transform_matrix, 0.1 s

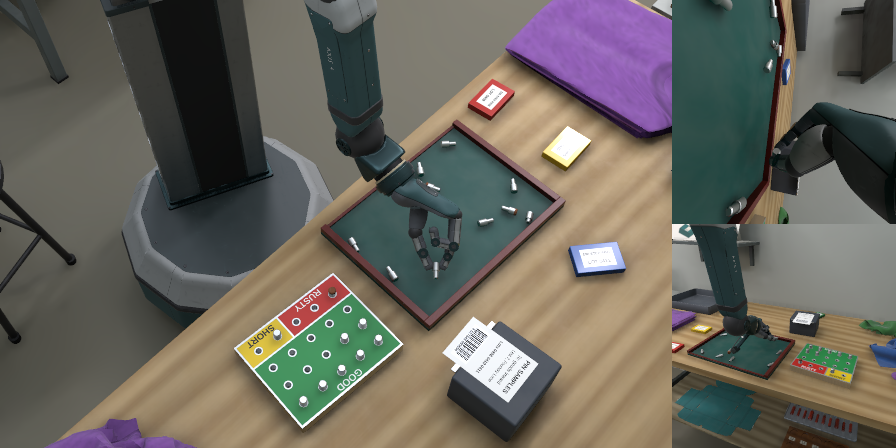R 648 224 47, 69 -25 -68, 44 89 13, 1, tips 15 34 124, 17 57 126, 6 44 67. Camera 1164 -145 1133, -50 19 -84, 38 93 -1
matrix: -0.571 0.439 0.693 0.648 0.387 0.889 -0.245 0.224 -0.724 0.128 -0.678 0.047; gripper: 0.001; thumb: 0.015 0.034 0.124; index: 0.017 0.057 0.126; middle: 0.006 0.044 0.067

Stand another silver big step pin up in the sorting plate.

matrix: -0.571 0.612 0.548 0.652 0.641 0.749 -0.168 0.223 -0.513 0.256 -0.820 0.062; gripper: 0.000; thumb: 0.016 0.038 0.123; index: 0.017 0.052 0.124; middle: 0.006 0.045 0.066
